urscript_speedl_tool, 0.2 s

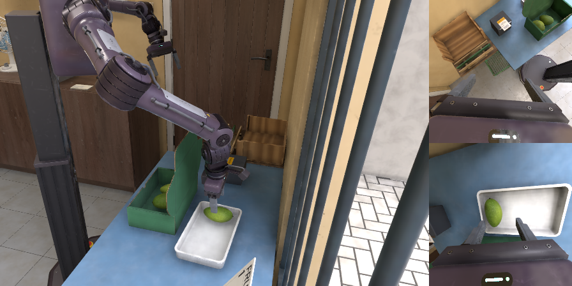R 34 646 844, 7 98 18, -28 19 -94, 67. L -202 398 1491, 38 87 -32, -81 14 -57, 110. Base. Camera 767, 2 46 89, 100 -4 0

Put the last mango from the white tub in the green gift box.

speedl(in_tool([-0.003, -0.094, 0.083, 0.00, -0.01, 0.03]), a=5) # right
rq_move(99) # right
speedl(in_tool([-0.003, -0.002, 0.000, 0.00, 0.00, 0.00]), a=5) # left
rq_move(0) # left
set_base([0.000, 0.000, 0.00])
